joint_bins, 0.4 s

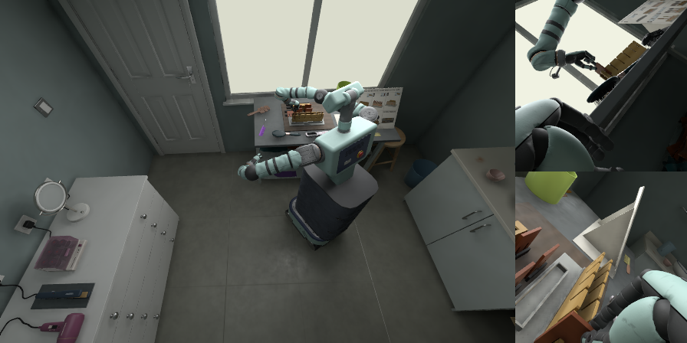R joints 113 8 -126 30 -118 152 -85, 573 -104 900, -6 -12 -99, -59 -80 13, 0, tips 12 32 104, 14 44 106, 6 37 53. L joints 43 71 -80 76 -137 -67 -134, 463 296 706, 35 -60 -71, -24 68 -69, 18, tips 13 -24 105, 18 -55 105, 3 -55 106. Torso joints 181. Base. Camera -398 812 1996, 49 -28 -82, -54 -84 -4

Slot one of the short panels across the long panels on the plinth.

116 122 130 117 128 120 134 1 128 128 128 128 128 128 128 128 128 128 128 128 128 128 128 128 58 128 128 128 128 128 128 128 128 128 128 128 128 128
